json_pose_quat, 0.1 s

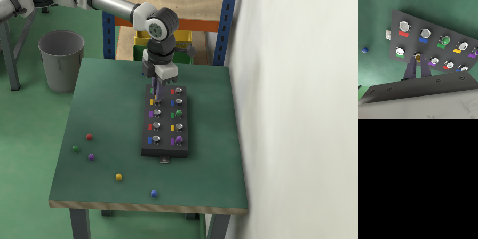R 798 25 864, 0 0 -100, 31 -95 0, 13. Camera 577 -927 1701, 21 69 -69, 97 -22 8
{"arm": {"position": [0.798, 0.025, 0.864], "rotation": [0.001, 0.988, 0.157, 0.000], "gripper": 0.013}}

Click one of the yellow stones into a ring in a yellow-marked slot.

{"arm": {"position": [0.798, 0.025, 0.862], "gripper": 0.000}}
